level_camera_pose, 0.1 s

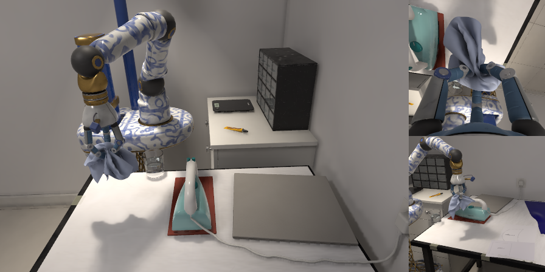R -283 376 671, 0 100 0, -96 0 29, 10, tips 0 -15 145, 11 6 145, -10 5 145. Camera 618, -2 45 90, 100 4 0
R429594418500600500404500529010t500500500i500500500m500500500

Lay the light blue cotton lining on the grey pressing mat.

R437584420501600500402501518000t500502500i498499499m502499499
